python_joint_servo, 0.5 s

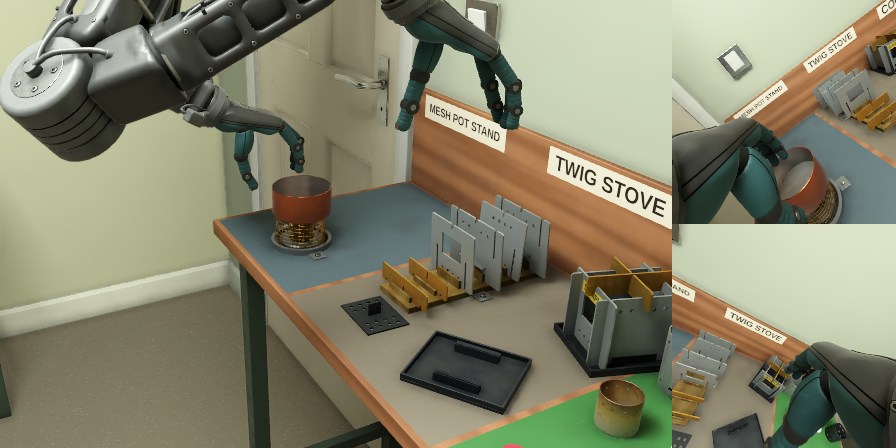R joints -40 32 56 141 62 -82 -2, 301 -465 325, 0 0 -100, 100 0 0, 96, tips 15 -12 123, 21 106 124, 4 106 125, -13 107 122. L joints -15 1 -86 104 -68 -100 83, 144 -109 137, 25 5 -97, -95 -18 -26, 62, tips 15 -8 124, 22 -86 126, 5 -84 125, -12 -91 122. Torso joints 710. Base. Camera -13 -1239 571, 20 89 -42, 98 -22 0
right.servo_j([-0.703, 0.553, 0.977, 2.461, 1.080, -1.433, -0.036])
right.gripper.move(0.096)
right.move_thumb(0.015, -0.012, 0.123)
right.move_index(0.021, 0.106, 0.124)
right.move_middle(0.004, 0.106, 0.125)
right.move_ring(-0.013, 0.107, 0.122)
left.servo_j([-0.265, 0.025, -1.502, 1.818, -1.191, -1.744, 1.457])
left.gripper.move(0.062)
left.move_thumb(0.015, -0.008, 0.124)
left.move_index(0.022, -0.086, 0.126)
left.move_middle(0.005, -0.084, 0.125)
left.move_ring(-0.012, -0.091, 0.122)
torso.move(0.710)
base.move(0.000, 0.000, 0.000)

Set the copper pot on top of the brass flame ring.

right.servo_j([-0.703, 0.553, 0.976, 2.461, 1.079, -1.433, -0.036])
left.servo_j([-0.392, -0.026, -1.473, 1.954, -1.340, -1.733, 1.264])
left.gripper.move(0.080)
left.move_thumb(0.015, 0.001, 0.124)
left.move_index(0.022, -0.095, 0.125)
left.move_middle(0.004, -0.094, 0.125)
left.move_ring(-0.012, -0.095, 0.122)
